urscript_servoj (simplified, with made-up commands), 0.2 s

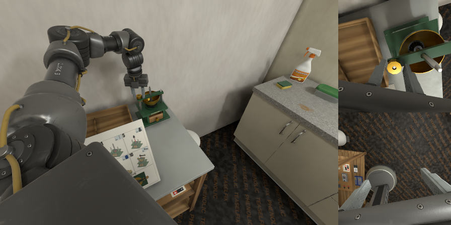R joints 129 42 -126 101 -77 26 143, 517 -366 1165, 0 0 -100, 0 -100 0, 110. L joints 104 64 -119 71 -77 11 137, 492 617 1009, 0 0 -100, 65 -76 0, 38. Torso joints 819. Base. Head 42 44. Camera 111 55 1519, 53 48 -70, 67 -74 0
right: servoj([2.2497, 0.7356, -2.1974, 1.7641, -1.3445, 0.4503, 2.4942])
right: rq_move(0)
left: servoj([1.8232, 1.1100, -2.0729, 1.2323, -1.3461, 0.1916, 2.3898])
left: rq_move(166)
set_torso([0.819])
set_base([0.000, 0.000, 0.0000])
set_head([0.7332, 0.7684])

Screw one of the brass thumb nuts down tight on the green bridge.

left: servoj([1.7835, 1.1190, -1.9978, 1.2200, -1.3774, 0.1657, 2.7615])
left: rq_move(206)
